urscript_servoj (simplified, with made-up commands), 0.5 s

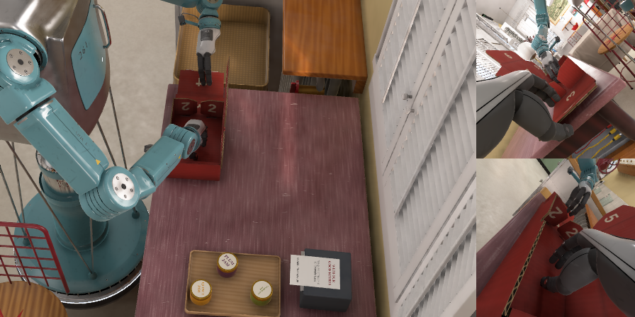R joints 51 28 -93 92 50 -27 -15, 378 -1 791, 17 7 -98, 11 99 9, 28, tips 16 25 125, 21 69 125, 4 68 125. L joints 8 32 -8 71 102 -79 -110, 367 248 802, 15 -47 -87, -5 88 -48, 48, tips 15 -15 124, 21 -78 125, 4 -77 126. Torso joints 380. Base. Camera 513 -1057 2224, -1 59 -81, 99 11 6
right: servoj([0.8888, 0.4885, -1.6178, 1.5972, 0.8812, -0.4693, -0.2626])
right: rq_move(181)
right: set_thumb([0.016, 0.025, 0.125])
right: set_index([0.021, 0.069, 0.125])
right: set_middle([0.004, 0.068, 0.125])
left: servoj([0.1372, 0.5630, -0.1325, 1.2376, 1.7825, -1.3774, -1.9169])
left: rq_move(128)
left: set_thumb([0.015, -0.015, 0.124])
left: set_index([0.021, -0.078, 0.125])
left: set_middle([0.004, -0.077, 0.126])
set_torso([0.380])
set_base([0.000, 0.000, 0.0000])

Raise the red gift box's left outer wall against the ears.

right: servoj([0.8852, 0.4841, -1.6355, 1.5613, 0.9068, -0.4286, -0.2957])
right: rq_move(174)
right: set_thumb([0.012, 0.023, 0.126])
right: set_middle([0.004, 0.067, 0.125])
left: servoj([0.2285, 0.4985, -0.1432, 1.0774, 1.8314, -1.4641, -2.0668])
left: rq_move(129)
left: set_thumb([0.015, -0.016, 0.124])
left: set_middle([0.004, -0.077, 0.125])
